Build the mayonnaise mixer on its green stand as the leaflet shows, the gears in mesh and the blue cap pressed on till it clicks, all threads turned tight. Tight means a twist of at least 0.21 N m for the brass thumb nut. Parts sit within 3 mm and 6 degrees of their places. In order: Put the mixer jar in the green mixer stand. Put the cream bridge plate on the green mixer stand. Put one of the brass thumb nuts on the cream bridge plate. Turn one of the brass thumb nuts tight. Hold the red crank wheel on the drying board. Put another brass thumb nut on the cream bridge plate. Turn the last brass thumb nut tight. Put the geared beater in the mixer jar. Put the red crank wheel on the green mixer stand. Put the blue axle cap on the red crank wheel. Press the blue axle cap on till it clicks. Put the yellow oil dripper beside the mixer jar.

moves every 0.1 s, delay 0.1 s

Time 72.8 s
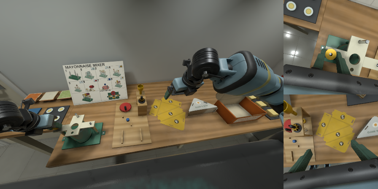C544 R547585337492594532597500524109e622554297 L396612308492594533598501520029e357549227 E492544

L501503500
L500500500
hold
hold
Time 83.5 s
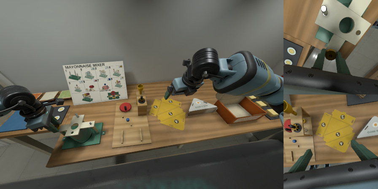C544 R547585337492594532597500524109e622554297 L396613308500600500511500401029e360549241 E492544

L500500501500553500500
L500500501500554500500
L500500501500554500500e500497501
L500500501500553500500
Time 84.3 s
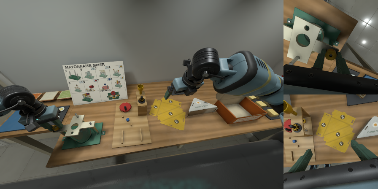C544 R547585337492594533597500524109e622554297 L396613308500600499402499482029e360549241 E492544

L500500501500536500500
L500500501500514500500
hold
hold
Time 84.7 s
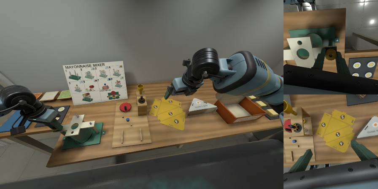C544 R547585337492594532597500524109e622554297 L396613308499600499401500514029e360548241 E492544

L500500501501500500512
hold
hold
hold
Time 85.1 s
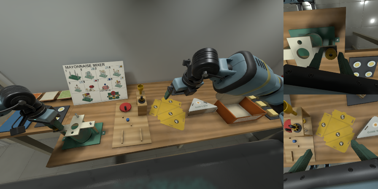C544 R547585337492594532597500524109e622554297 L396613308499600500401499515041e360548241 E492544

L500500499499498500500
L500500499499482500500
L500500500500461500500
L500501500500449500500
L500500500500447500500
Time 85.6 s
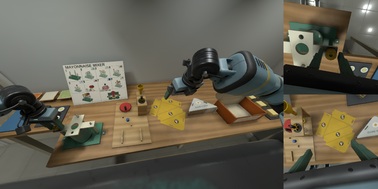C544 R547585337492594532597500524109e622554297 L396613308500600499403499476041e360549241 E492544

L500500500500447500500e500497500
L500500500500447500500
L500500500500446501500
L500500500500446501500
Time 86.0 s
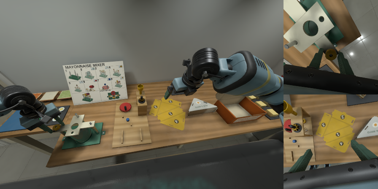C544 R547585338492594532597500524109e622554297 L396613308500600499450499413041e360549241 E492544

L500500500500447500500
L500500500500447500500
L500500500500447500500e500498500
L500500500500447501500
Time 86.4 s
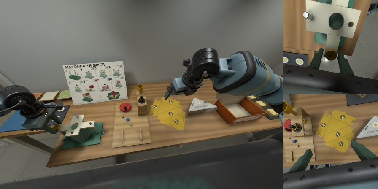C544 R547585337492594532597500524109e622554297 L396614308500600499528499404041e360549241 E492544

L500500500500447501500
L501500500500447500500
L500500500500446500500
L500500500500447500500e500498500
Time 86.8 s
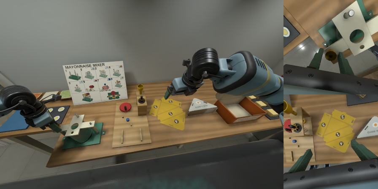C544 R547585337492594532597500524109e622554297 L396613308500600499589500454041e360549241 E492544

L500500500500447501500
L500499500500447501500
L500500500500447500500
L500500500500446500500
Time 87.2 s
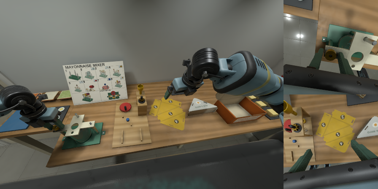C544 R547585337492594532597500524109e622554297 L396613308500600499595500531041e360549241 E492544

L500500500500446500500
L500500500500447501500e500498500
L500500500500447501500
L500500500500447500500
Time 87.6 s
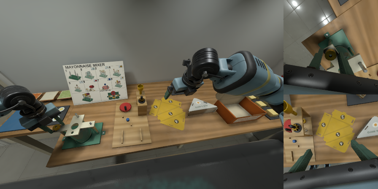C544 R547585338492594533597500524109e622554297 L396613308500600500543501590041e360549241 E492544

L500501500500446500500
L500500500500448500500
L500500500500464500500
hold
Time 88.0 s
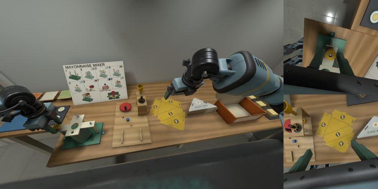C544 R547585338492594532597500524109e622554297 L396614308500600500465500594041e360550241 E492544

hold
L500500500500500500484
hold
hold
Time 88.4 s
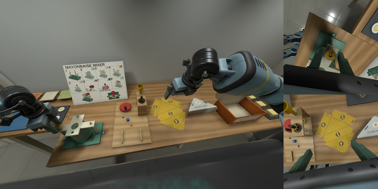C544 R547585338492594532597500524109e622554297 L396614308500600500463500593030e360550241 E492544

hold
L500500501500501500500
L500500501500518500494e500496502
L500500501500540500500
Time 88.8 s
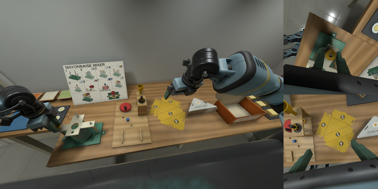C544 R547585338492594533597500524109e622554298 L396614308500600500473500596030e360549241 E492544

L500500501500551500500
L500500501500553500500
L500500501500553500500
L500500501500554499500
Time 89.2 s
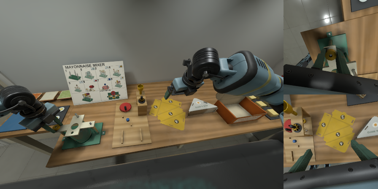C544 R547585337492594533597500524109e622554297 L396613308500600499557501582029e360550241 E492544

L500500501500554499500e500497500
L500500501501554500500
L500500501501553500500
L500500501500553499500
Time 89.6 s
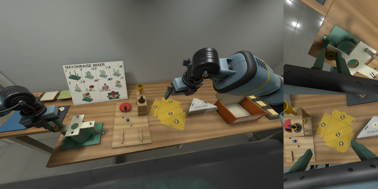C544 R547585337492594532597500524109e622554297 L396614308500600499599501516029e360549241 E492544

L500500501500554499500
L500500501500554500500e500497500
L500500500500554500500
L500500499500553499500
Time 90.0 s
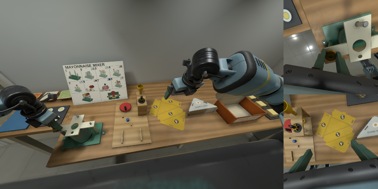C544 R547585338492594533597500524109e622554297 L396614309499600499585500447028e360549241 E492544

L499500500500553499500
L499500500500554500500
L499500500500553500500
L499500500500553500500e500497501
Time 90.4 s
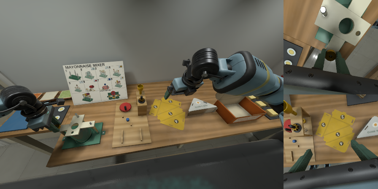C544 R547585338492594532597500524109e622554298 L396614308500600499511499401028e360550241 E492544

L498500500500554500500
L498500501500553500500
L498500501500554500500
L499500501500554500500
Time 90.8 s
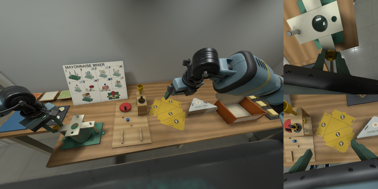C544 R547585337492594533597500524109e622554297 L396614308500600499444499417028e359549241 E492544

L499500502500553500500e500497500
L499500502500553499500
L499500502500553499500
L499500502501552500500
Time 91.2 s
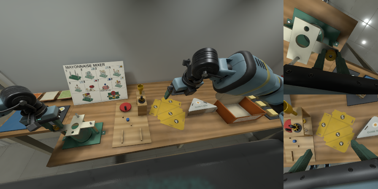C544 R547585338492594532597500524109e622554298 L396614308500600499402500483028e360549241 E492544

L500500502501536500500
hold
hold
hold
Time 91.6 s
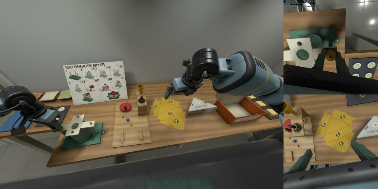C544 R547585338492594532597500524109e622554298 L396614308500600499401500515028e360549241 E492544

L500500501500500500500
hold
hold
hold
L500500500500500500500
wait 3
L500500500500500500514
hold
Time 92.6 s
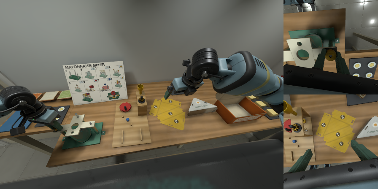C544 R547585338492594532597500524109e622554297 L396614308500600499401500515034e360549241 E492544

hold
hold
L500500500500497500500
L500500501501479500500
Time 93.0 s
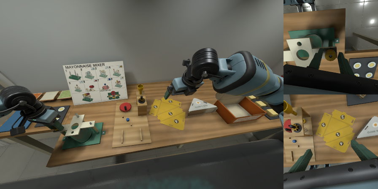C544 R547585338492594532597500524109e622554297 L396614308500600499401500515042e360549241 E492544

L500500502501459500500
L500500501500449500500
L500500500500446500500
L500500500500447500500
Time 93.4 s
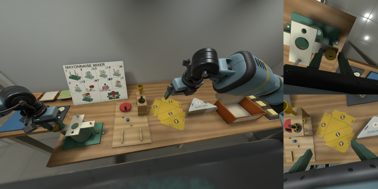C544 R547585338492594532597500524109e622554297 L396614308500600500410500455042e360550241 E492544

L500500500500447500500e500498501
L500500500500447500500
L500500500500447500500
L500500500500446500500
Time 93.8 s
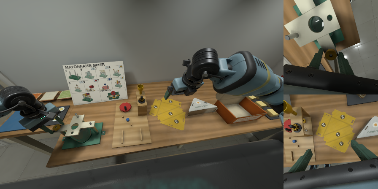C544 R547585337492594532597500524109e622554297 L396614308500600500470500405042e360549240 E492544

L500500500500447501500
L500500500500447501500e501498501
L500500500500447500500
L500499501500446500500
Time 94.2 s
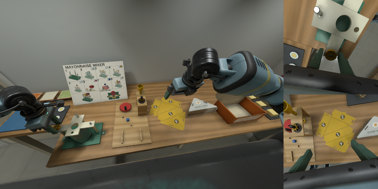C544 R547585338492594533597500524109e622554297 L396614309499600500548500412042e360550241 E492544

L500501500499447500500
L500500500500447500500
L500500500500446500500
L500500500500446501500e499498499
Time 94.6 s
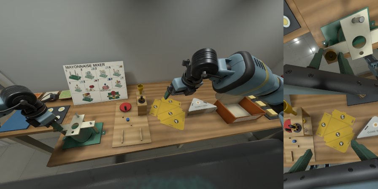C544 R547585338492594532597500524109e622554298 L396614309500600499597500474042e360551241 E492544

L500500500500447501500
L500500500500447500500
L500500500500446500500
L500500500500446500500
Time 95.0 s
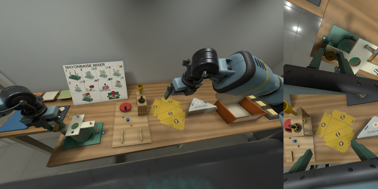C544 R547585338492594532597500524109e622554298 L396614309500600499586500552042e360551241 E492544

L500500500500447501500e500498501
L500500500500447501500
L501500500500447500500
L500500500500446500500
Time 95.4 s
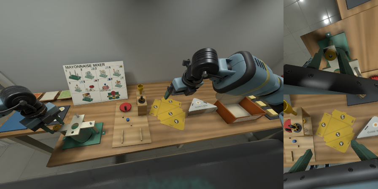C544 R547585338492594532597500524109e622554297 L396614309500600500513500599042e360550241 E492544

L499500500500448500500
L500500500500467500500
L500500500500488500500
L500500500500498500500
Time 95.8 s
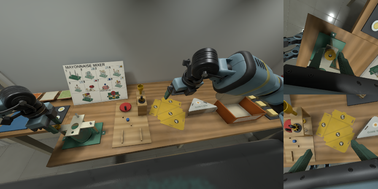C544 R547585338492594532597500524109e622554298 L396614309500600500464500593042e360551241 E492544

L500500500500500500484
hold
hold
hold
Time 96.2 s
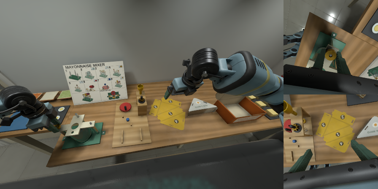C544 R547585338492594532597500524109e622554298 L396614308500600500463500593030e360551241 E492544

L500500501500502500500
L500500501500520500494e500496501
L500500501500540500500
L500500501500539500500
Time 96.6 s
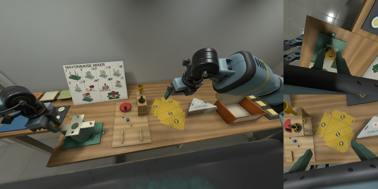C544 R547585338492594532597500524109e622554298 L396614308500600500492500600029e360550241 E492544

L500500501500526500500
L500500501500519500500
L500500501500518500500
L500500501500518500500
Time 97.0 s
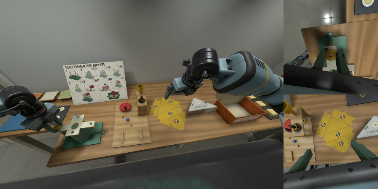C544 R547585338492594532597500524109e622554298 L396614308500600500525501597029e360550241 E492544

L500500501500518500500
L500500501500518500500
L500500501500518500500
L500500501500518500500
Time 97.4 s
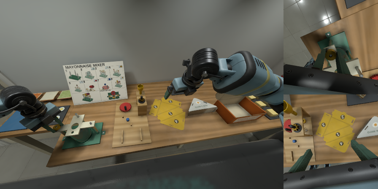C544 R547585338492594532597500524109e622554298 L396614308499600499553501585029e360551241 E492544

L500500501500518500500
L500500501500518500500
L500500501500520500500
L500500501500532500500e500497500
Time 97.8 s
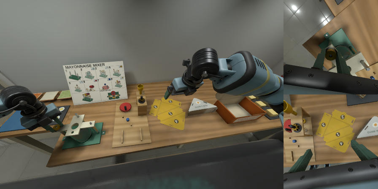C544 R547585338492594532597500524109e622554298 L396614308499600499572501569029e360551241 E492544

L500500501500543499500
L500500501500538499500
L500500501500526500500
L500500501501519500500
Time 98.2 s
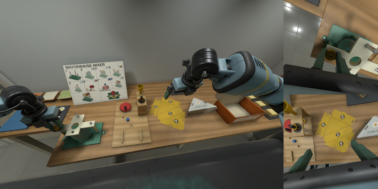C544 R547585338492594532597500524109e622554298 L396614309500600499597501523029e360550241 E492544

L500500501501518500500
L500500501500518500500
L500500501500519500500
L500500501500531500500
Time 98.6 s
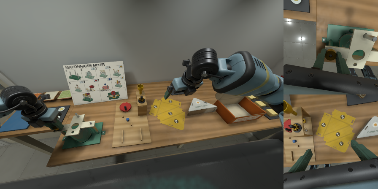C544 R547585338492594532597500524109e622554298 L396614309499600499599500489029e360551241 E492544

L500500501500544499500e500497501
L500500501500551499500
L500500501500552499500
L500500501501540500500
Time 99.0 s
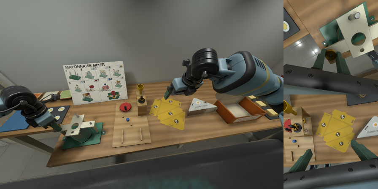C544 R547585338492594533597500524109e622554298 L396614308500600499572500431029e360550241 E492544

L500500501501526500500
L500500501500520500500
L500500501500518500500
L500500501500517499500
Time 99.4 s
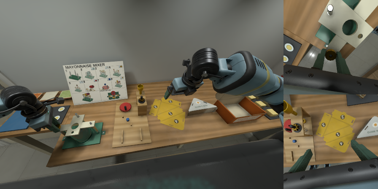C544 R547585338492594533597500524109e622554298 L396614309499600499544500410029e360550241 E492544

L500500501500519499500
L500500501500531500500
L500500501500545500500e500497500
L500500501500551500500
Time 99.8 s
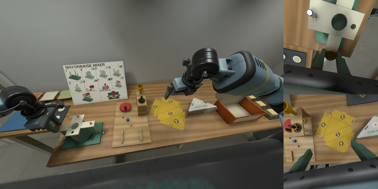C544 R547585338492594532597500524109e622554298 L396614309500600499498499400029e360550241 E492544

L500500501500553500500
L500500501500554499500
L500500501500553499500
L500500501500553500500e499497500
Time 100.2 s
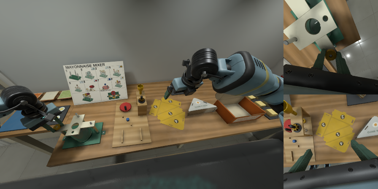C544 R547585338492594532597500524109e622554298 L396614309500600499427499431029e360550241 E492544

L500500501501554500500
L500500501501554499500
L500500501500551499500
L500500501500533500500
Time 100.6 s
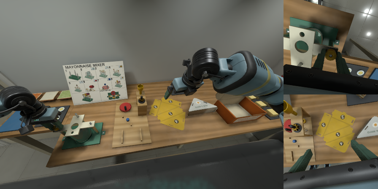C544 R547585338492594533597500524109e622554298 L396614308500600499400500503029e360549241 E492544

L500500501500513500500
hold
hold
L500500501500499500512
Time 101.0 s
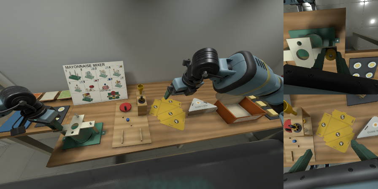C544 R547585338492594532597500524109e622554298 L396614308500600499401500515029e360549241 E492544

hold
hold
hold
L500500499500498500500
